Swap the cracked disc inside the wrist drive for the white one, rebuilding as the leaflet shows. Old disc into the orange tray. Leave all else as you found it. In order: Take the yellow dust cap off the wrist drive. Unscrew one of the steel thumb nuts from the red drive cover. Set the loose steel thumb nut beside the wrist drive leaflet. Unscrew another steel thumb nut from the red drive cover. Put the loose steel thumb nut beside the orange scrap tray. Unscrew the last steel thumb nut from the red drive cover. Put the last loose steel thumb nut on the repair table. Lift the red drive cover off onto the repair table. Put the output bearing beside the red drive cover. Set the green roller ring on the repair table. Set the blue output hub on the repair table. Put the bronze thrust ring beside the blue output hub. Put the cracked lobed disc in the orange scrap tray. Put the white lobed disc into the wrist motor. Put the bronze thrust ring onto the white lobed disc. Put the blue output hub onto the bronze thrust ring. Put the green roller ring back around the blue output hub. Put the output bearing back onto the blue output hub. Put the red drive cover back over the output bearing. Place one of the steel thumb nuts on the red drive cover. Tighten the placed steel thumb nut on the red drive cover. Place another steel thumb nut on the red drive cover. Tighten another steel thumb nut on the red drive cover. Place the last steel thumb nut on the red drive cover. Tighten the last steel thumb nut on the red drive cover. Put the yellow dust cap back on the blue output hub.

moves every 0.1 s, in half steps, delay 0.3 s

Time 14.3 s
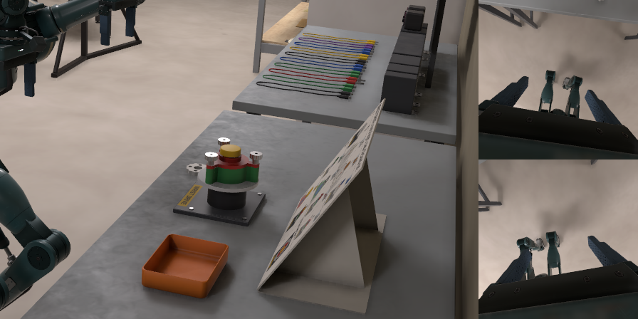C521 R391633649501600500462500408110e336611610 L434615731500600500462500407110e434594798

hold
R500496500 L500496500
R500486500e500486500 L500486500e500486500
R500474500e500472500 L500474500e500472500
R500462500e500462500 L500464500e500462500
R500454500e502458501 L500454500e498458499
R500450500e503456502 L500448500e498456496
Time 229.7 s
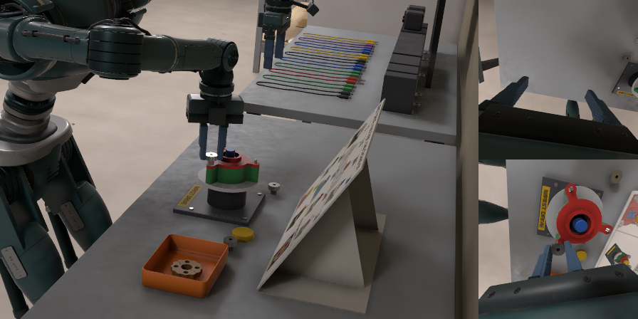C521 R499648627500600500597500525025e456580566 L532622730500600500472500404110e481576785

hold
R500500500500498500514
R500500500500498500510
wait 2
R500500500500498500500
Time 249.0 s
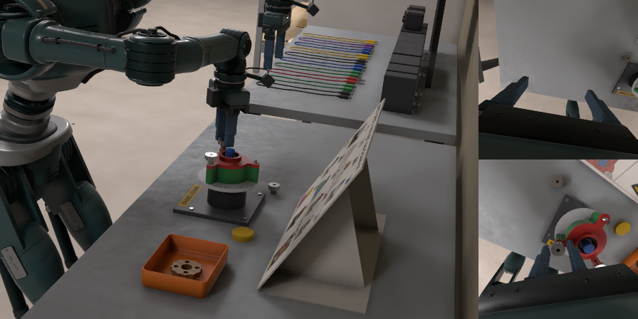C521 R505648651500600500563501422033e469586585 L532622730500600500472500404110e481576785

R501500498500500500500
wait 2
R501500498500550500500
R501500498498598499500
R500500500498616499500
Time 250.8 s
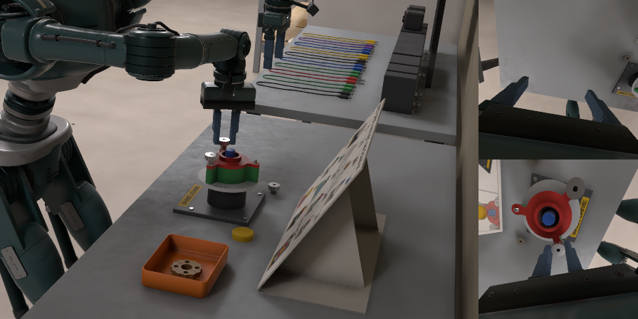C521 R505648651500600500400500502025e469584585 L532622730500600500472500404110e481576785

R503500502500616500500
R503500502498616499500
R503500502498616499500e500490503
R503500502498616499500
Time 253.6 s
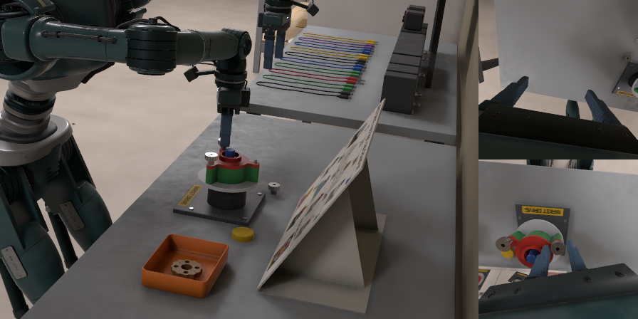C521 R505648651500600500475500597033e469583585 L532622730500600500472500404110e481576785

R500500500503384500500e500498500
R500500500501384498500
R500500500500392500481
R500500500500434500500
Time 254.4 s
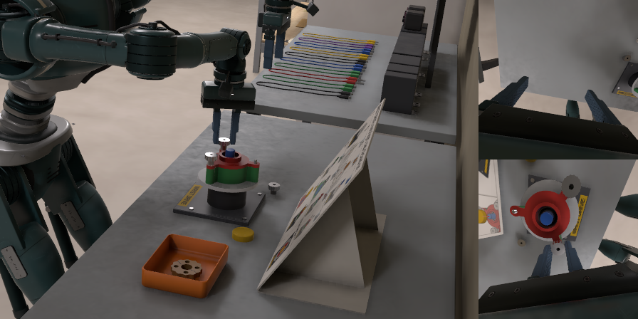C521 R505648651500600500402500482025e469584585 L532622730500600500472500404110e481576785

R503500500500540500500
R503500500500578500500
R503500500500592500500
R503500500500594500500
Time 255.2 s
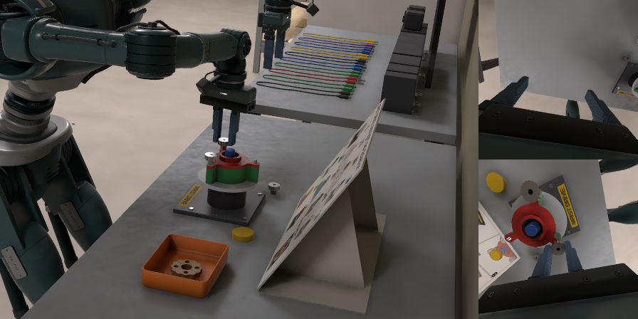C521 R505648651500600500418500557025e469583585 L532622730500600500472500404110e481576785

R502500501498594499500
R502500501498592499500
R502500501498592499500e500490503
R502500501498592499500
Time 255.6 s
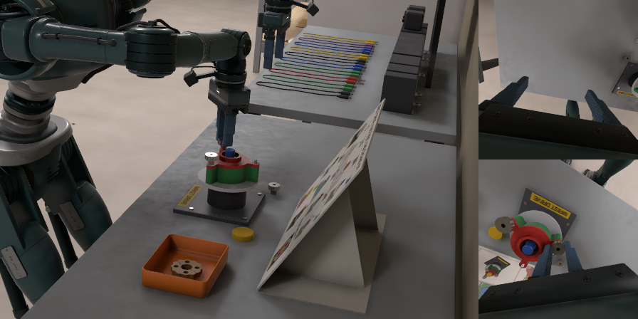C521 R505648651500600500484500599025e469583585 L532622730500600500472500404110e481576785

R502500501497594500500
R502500501497594500500
R502500501498594499500
R500500503500592500500
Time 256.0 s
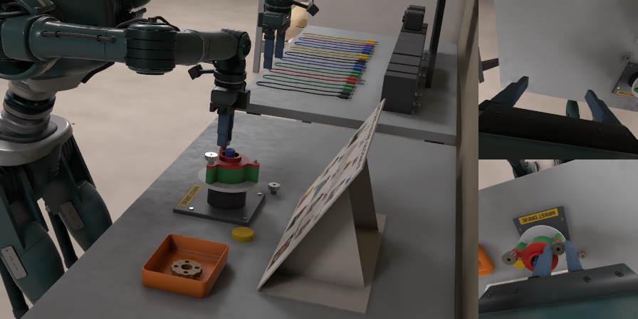C521 R505648651500600500543500590025e469581585 L532622730500600500472500404110e481576785

R500500503500594500500
R500500503500590500500e501488506
R502500501500570500500
R500500500500482500500
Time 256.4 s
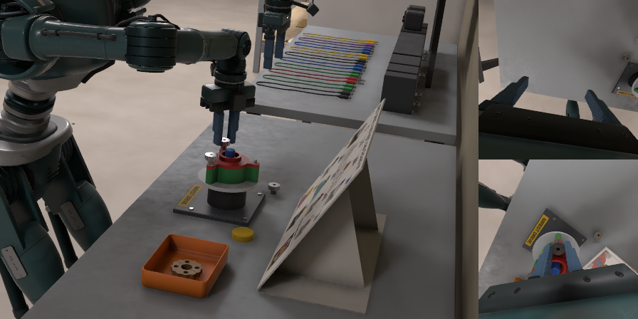C521 R505648651500600500591500542025e469581585 L532622730500600500472500404110e481576785

hold
hold
hold
hold
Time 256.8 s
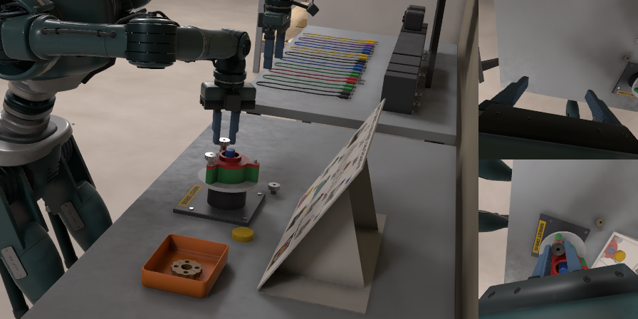C521 R505648651500600500594500534025e469580586 L532622730500600500472500404110e481576785

R500500500500498500514
R500500500500498500510
hold
hold
R500496500500496500500
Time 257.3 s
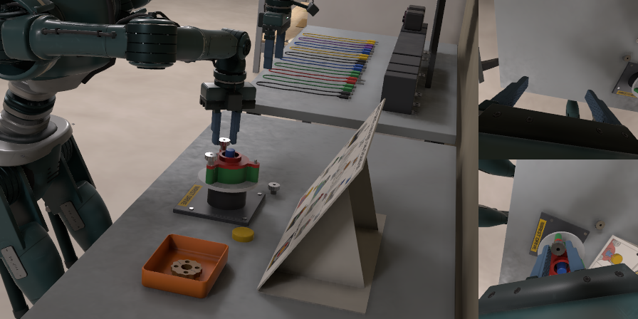C521 R505648651500600500594500534036e469580586 L532622730500600500472500404110e481576785

R502482501500480500500
R504466501500460500500
R517462504500442500500
R535466510502428501500
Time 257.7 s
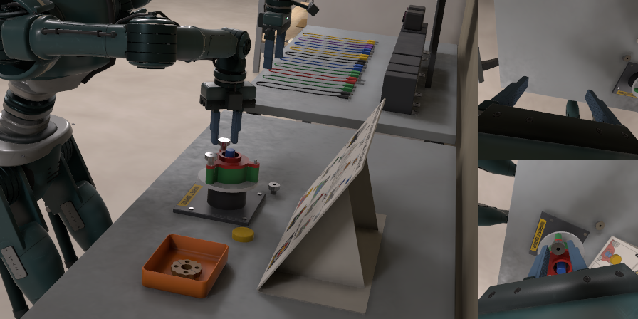C521 R505646651500600500591500541035e469579586 L532622730500600500472500404110e481576785

R560482516502414501500
R580496522501404498500
R586504524501400498500
R583512522501398498500
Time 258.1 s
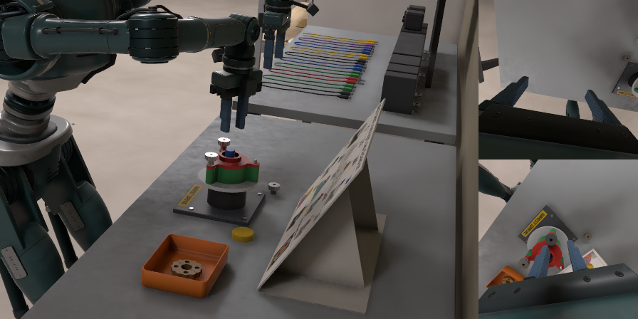C521 R513640653499600500558500581035e471578590 L532622730500600500472500404110e481576785

R568526519501398498500
R552542513501398498500
R536562508501398498500
R521578505501398498500
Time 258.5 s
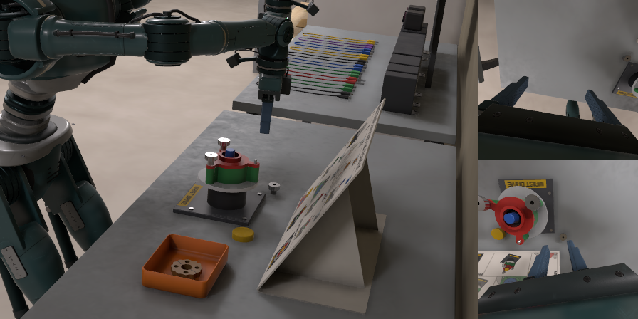C521 R530642657499600500486500599035e475583606 L532622730500600500472500404110e481576785

R509586501501402498500
R503584500501408498500
R500570500501426498500
R500548500501448498500
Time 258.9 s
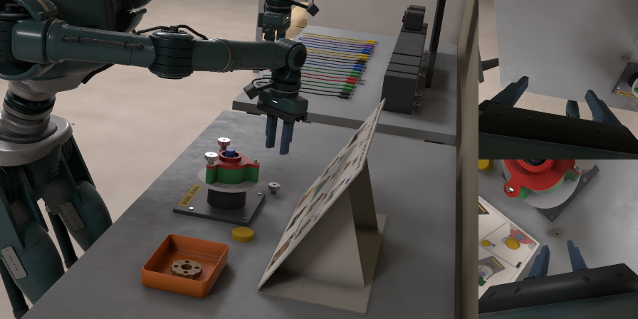C521 R535658659499600500421499562035e476593613 L532622730500600500472500404110e481576785

R500522500501474498500
R500506500
hold
hold
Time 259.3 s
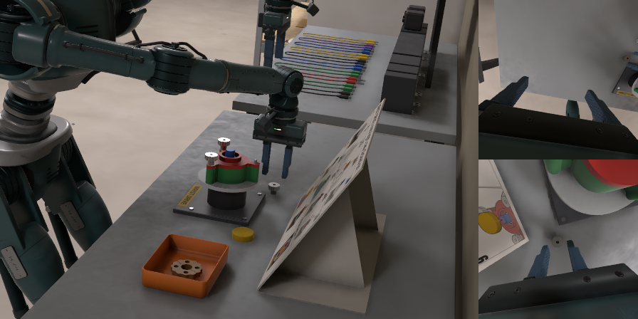C521 R535669659500600500403500525035e475599614 L532622730500600500472500404110e481576785

R501516498500502500500
R503532500
R503534500
R500526500
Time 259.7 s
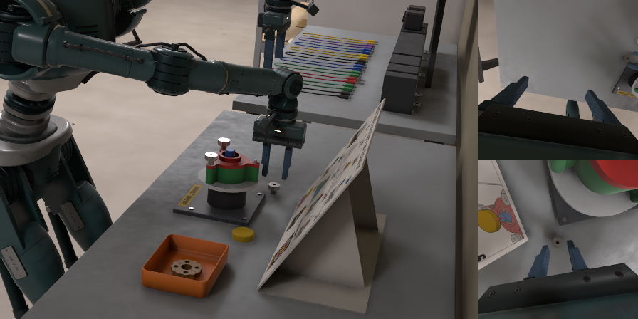C521 R535670658500600500403500526035e475600614 L532622730500600500472500404110e481576785

R500516500
hold
R500500500
R499500502500502500479
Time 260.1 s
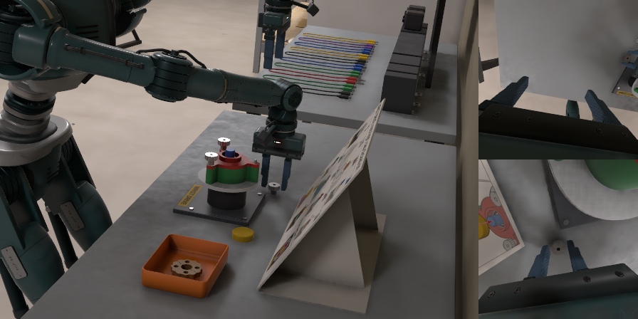C521 R535676658500600500403500526035e475603616 L532622730500600500472500404110e481576785

hold
R500500500500500500500
hold
hold
hold
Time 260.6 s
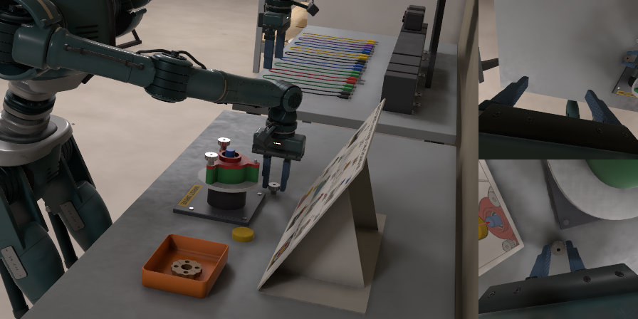C521 R535676659500600500404500527026e475603617 L532622730500600500472500404110e481576785

R500480500500482500500
R500456500500460500500
R500428500500436500500
R500408500500414500500
R500398500502404501500
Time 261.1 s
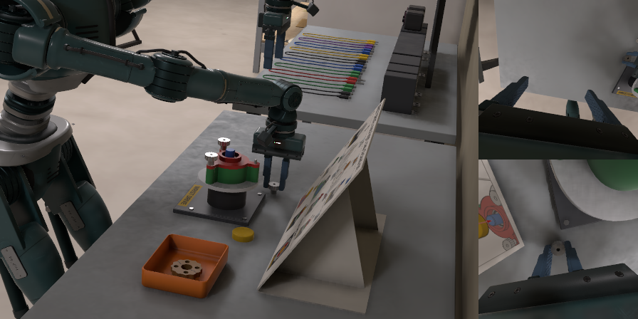C521 R535673658500600500401500517025e475601615 L532622730500600500472500404110e481576785

R498398499502402501500
R493410490500400500500
R487428476500398500500
R477450457502398501500
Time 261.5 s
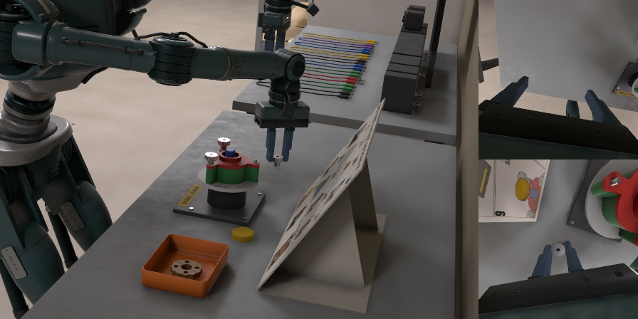C521 R535653658500600500411500454025e476589612 L532622730500600500472500404110e481576785

R466468437502400501500
R458488421502402501500
R456504417500408500500
R463510432500426500500
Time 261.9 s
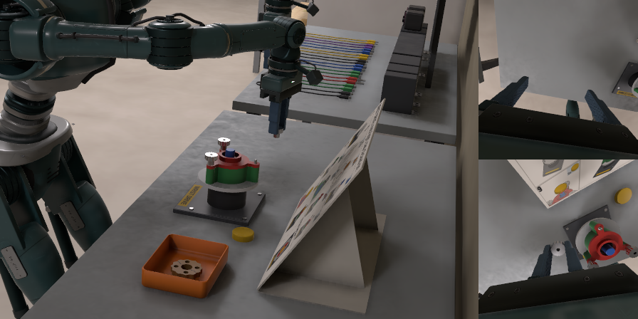C521 R531639651500600500469500405025e474583599 L532622730500600500472500404110e481576785

R474508450499448502500
R487504474499472502500
hold
R500502500
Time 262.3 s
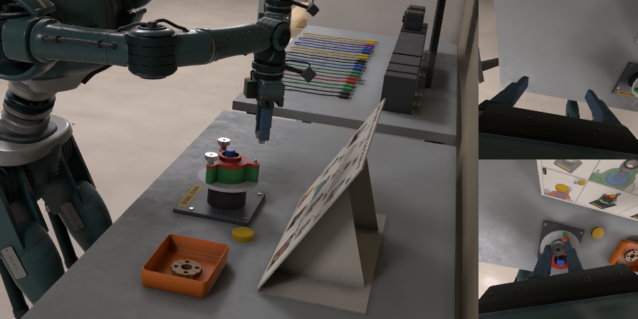C521 R523639636501600500530500405025e468584582 L532622730500600500472500404110e481576785

hold
hold
hold
R500516500500484500500
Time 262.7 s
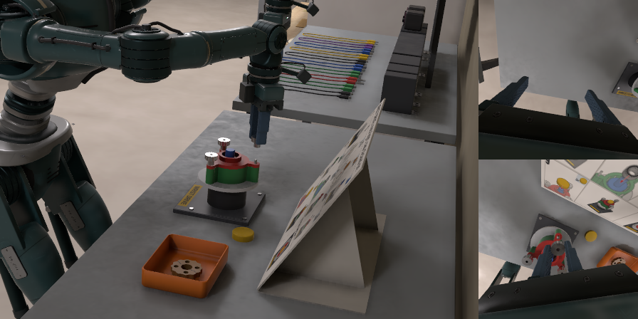C521 R522639633500600500537500407025e467584581 L532622730500600500472500404110e481576785

R500530500500470500500
R500532500500474500500
R502524501500486500500
R502520501500494500500
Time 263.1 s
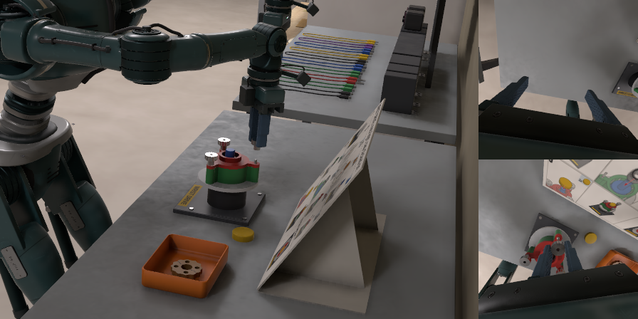C521 R522643633500600500547500412025e467586581 L532622730500600500472500404110e481576785

R500518500
R500512500
hold
hold
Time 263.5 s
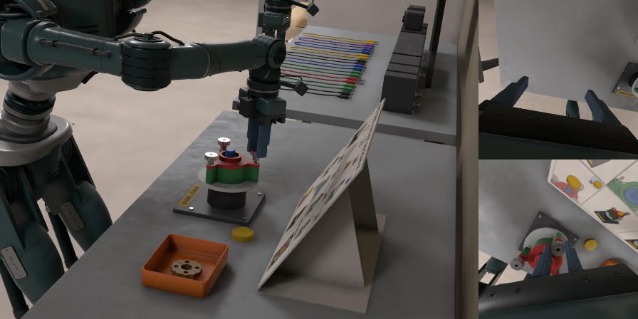C521 R522648633500600500553500415025e467588582 L532622730500600500472500404110e481576785

R502504501500548500500e498496499
R502504501500598500500
R502504501500616500500
R503504500500618500500
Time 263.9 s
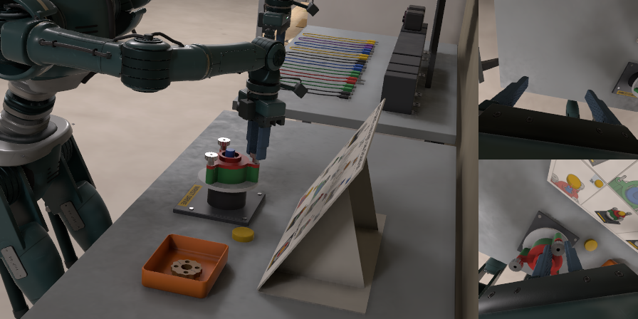C521 R522648633500600500541500409025e467588582 L532622730500600500472500404110e481576785

R503504500500620500500
R503504500497620500500
R503502500497618500500
R503502500499618502500
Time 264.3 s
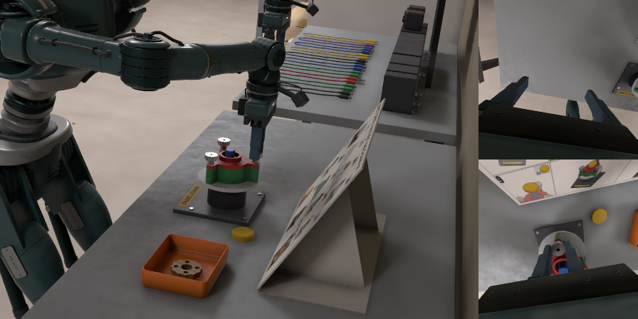C521 R522648633500600500456500410025e467588581 L532622730500600500472500404110e481576785

R501502498500620500500e502492501
R501502498497618500500
R501502498497618500500
R501502498497618500500
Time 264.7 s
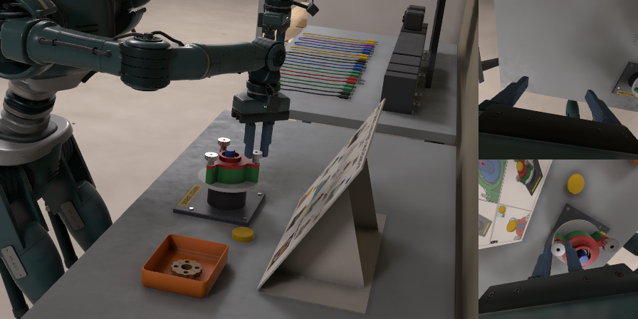C521 R522648633500600501403500477025e467587581 L532622730500600500472500404110e481576785

R501502498499618502500
R500502500499618502500
R500502500499616502500
R500502500499616502500
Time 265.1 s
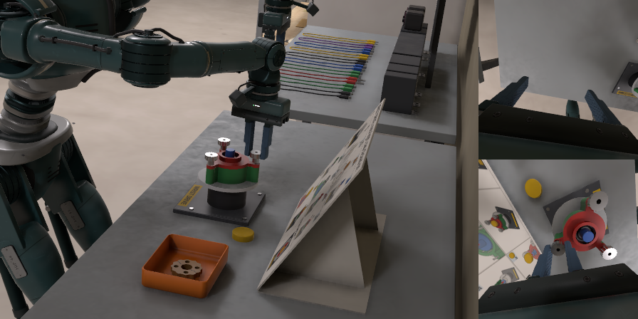C521 R522648633500600500421500562025e467586582 L532622730500600500472500404110e481576785

R500502500497616500500
R500502500497616500500
R500502500497618500500
R500502500497616500500
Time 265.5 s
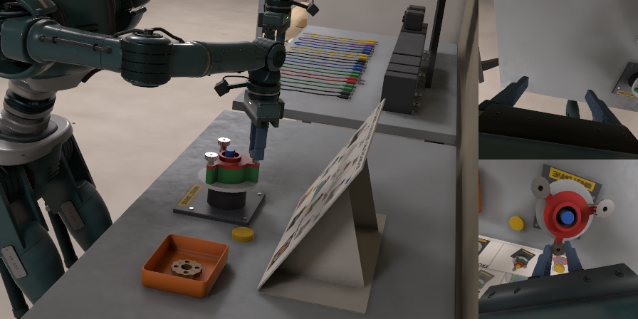C521 R522648633500600500498500600025e467586582 L532622730500600500472500404110e481576785

R500502500499618502500e500488503
R500502500499616502500
R500502500497616500500
R502502501499616502500
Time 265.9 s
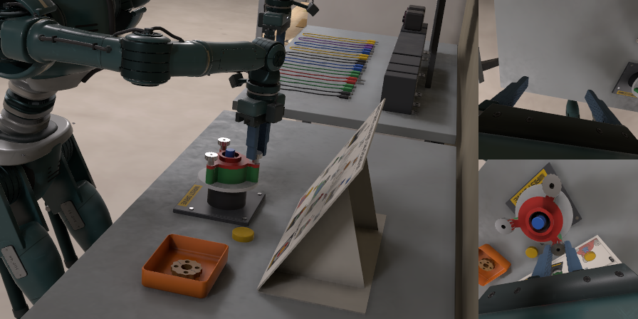C521 R522648633500600501576499565025e467585582 L532622730500600500472500404110e481576785

R502502501499616502500
R502502501499610502515
R502502501499568502508
R500500500499524502500
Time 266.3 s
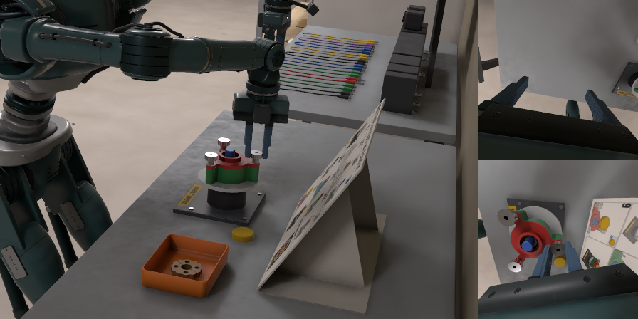C521 R522648633501600500598499482025e467583582 L532622730500600500472500404110e481576785

hold
R500498500500492500500
R500500500502450501500
R500500500502406501500
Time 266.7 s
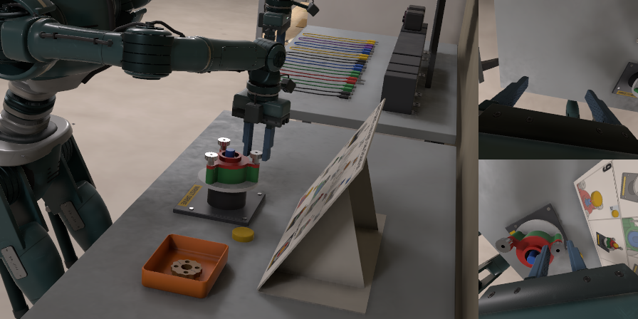C521 R522648633500600500588500453033e468583582 L532622730500600500472500404110e481576785

R500500500501386498500
R500500500501384498500
R500500500501384498500
R500500500502384501500
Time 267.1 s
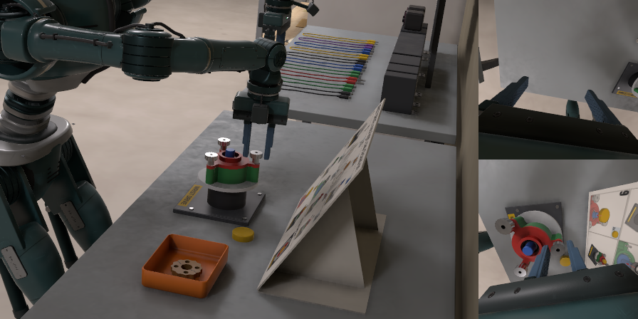C521 R522648633500600500599500510033e467584582 L532622730500600500472500404110e481576785

R500502500502382501500
R500502500501384498500
R500500500501384498500
R500498500500384500500
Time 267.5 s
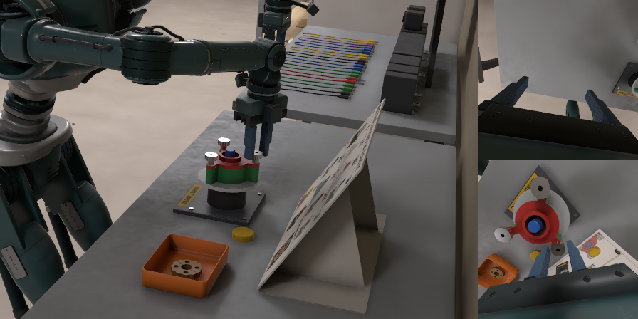C521 R522648633499600500555500583033e468586582 L532622730500600500472500404110e481576785

R500500500500382500500
R500500500503384500500
R500500500503382500500e502496501
R500500500500382500500
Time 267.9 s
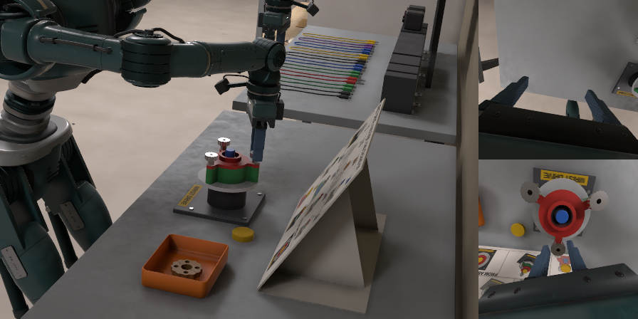C521 R522648633500600499470500596033e468586582 L532622730500600500472500404110e481576785

R500500500500384500500
R500500500503384500500
R501500498503384500500
R500500500500382500500
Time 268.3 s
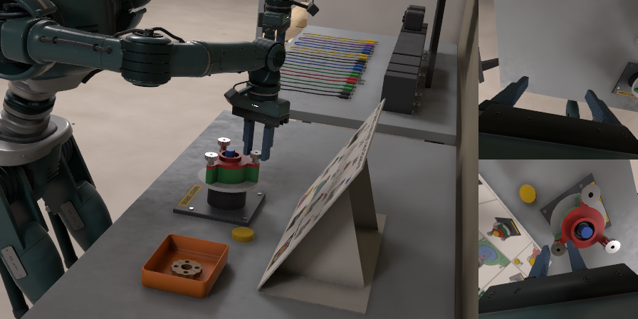C521 R522648634500600499407500537033e468586582 L532622730500600500472500404110e481576785

R500500500500384500500
R500500500502382501500
R501500498502384501500
R500500500501384498500
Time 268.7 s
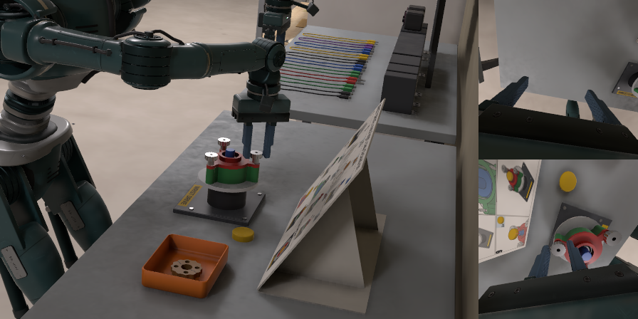C521 R522648634500600500413500451033e467587582 L532622730500600500472500404110e481576785

R499500502501384498500
R500500500500384500500
R500500500500384500500
R500502500502390501481e498498499
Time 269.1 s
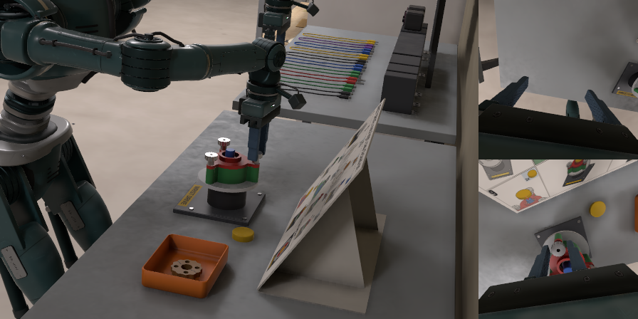C521 R522648633500600500493500400033e467588581 L532622730500600500472500404110e481576785

R500500500502432501500
R500500500500476500500
hold
hold
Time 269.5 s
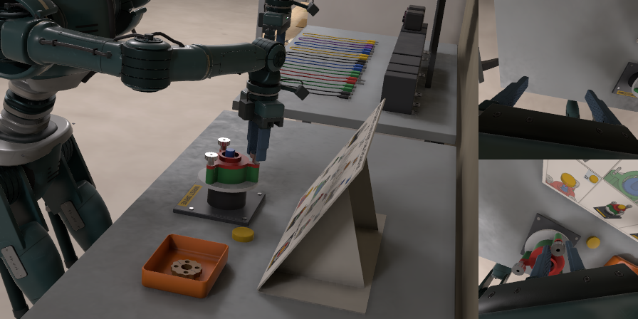C521 R522648633500600500552500415025e467588582 L532622730500600500472500404110e481576785

hold
R500500500500550500500
R500500500498600499500
R500500500498616499500
R500500500499616502500
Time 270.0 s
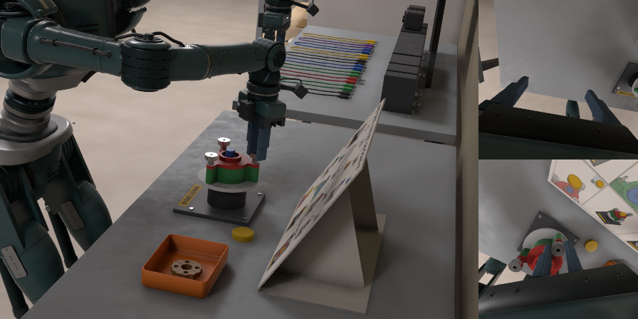C521 R522648633500600500550500413025e467588582 L532622730500600500472500404110e481576785

R500500500499618502500
R500500500497616500500
R500500500498616499500
R500500500497616500500e500492503
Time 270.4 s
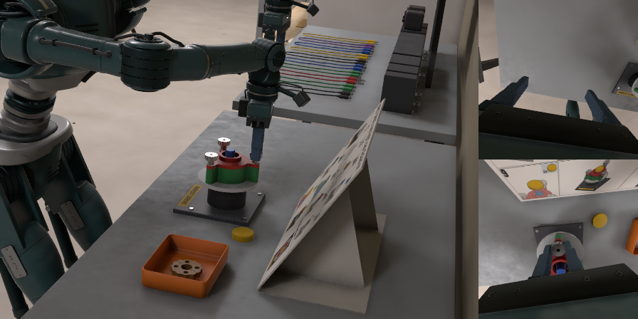C521 R522648633499600500465500406025e467588581 L532622730500600500472500404110e481576785

R500500500499618502500
R502500501499618502500
R502500501497616500500
R502500501497616500500
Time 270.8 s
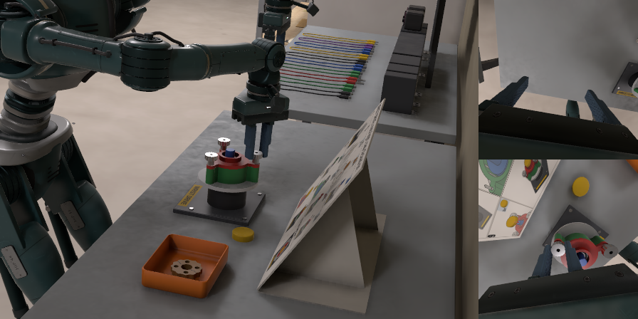C521 R522648633500600500406500467025e467587581 L532622730500600500472500404110e481576785

R502500501499618502500
R502500501500618500500
R502500501500616500500
R502500501500618500500
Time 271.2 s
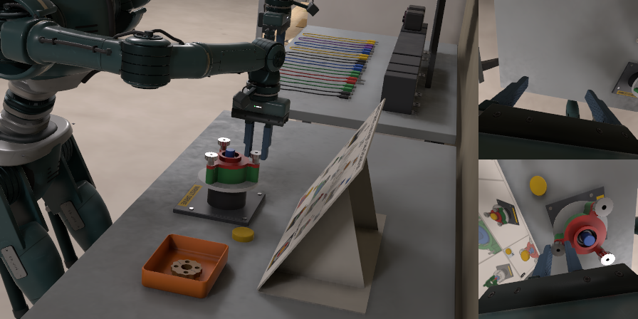C521 R522648633500600500415500552025e467587582 L532622730500600500472500404110e481576785

R502500501497618500500
R503500500497618500500e500490503
R503500500498618499500
R503498500498616499500
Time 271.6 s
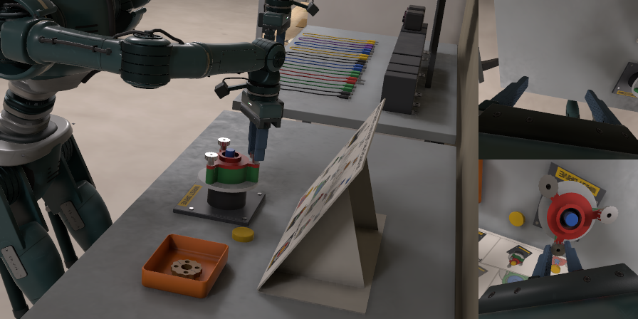C521 R522648633500600500486500599025e467586582 L532622730500600500472500404110e481576785

R503498500497618500500
R503498500497616500500
R503498500497616500500
R501498498497616500500
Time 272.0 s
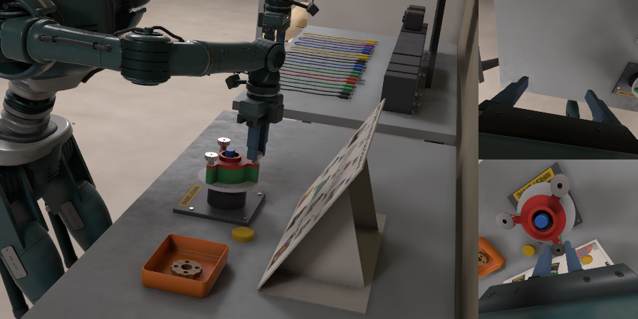C521 R522648633500600501569500573025e467585582 L532622730500600500472500404110e481576785

R501498498499616502500
R501498498499610502514
R500498500499570502508
hold
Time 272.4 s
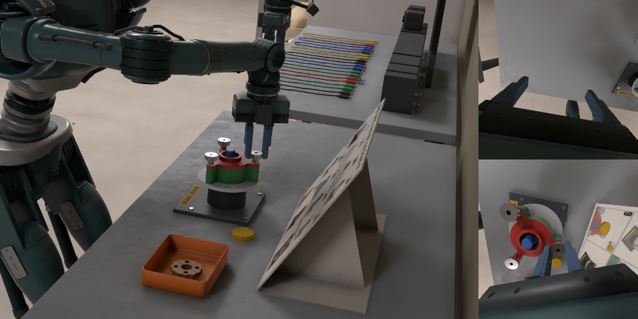C521 R522648633500600500600500494025e467585582 L532622730500600500472500404110e481576785

hold
R500500500500492500500
R500500500500450500500
R500502500500406500500
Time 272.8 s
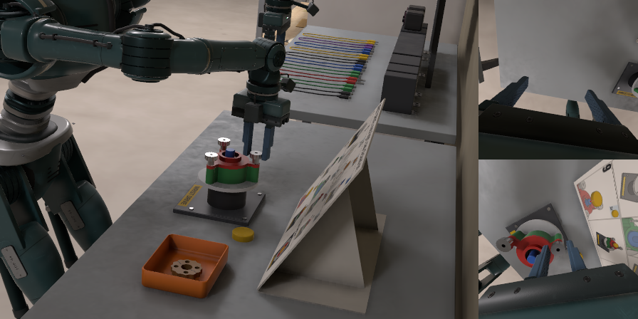C521 R522648633500600500589500453033e467584582 L532622730500600500472500404110e481576785

R500502500502388501500
R500500500503384500500
R500498500501384498500e500494500
R500500500501382498500
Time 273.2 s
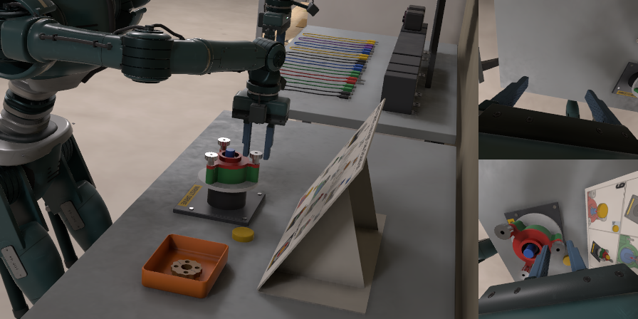C521 R522648633500600500600500499033e468585582 L532622730500600500472500404110e481576785

R500500500500384500500
R501500498500384500500
R500500500501384498500
R500500500503384500500
